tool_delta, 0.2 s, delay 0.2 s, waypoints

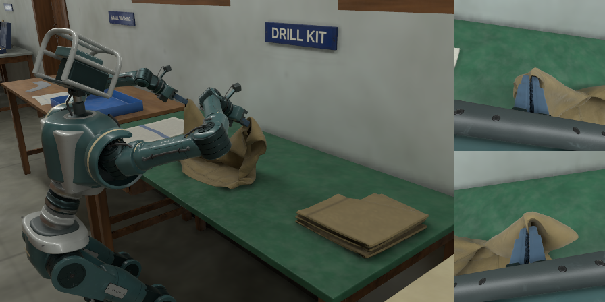R 46 485 1579, 55 59 59, 73 0 -68, 4. L -197 481 1907, 72 59 36, 45 0 -89, 3. Base. Camera 1519, -1 35 94, 100 4 0

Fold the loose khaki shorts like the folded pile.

R490506550500501500498 L490495549500501500497 B499500500
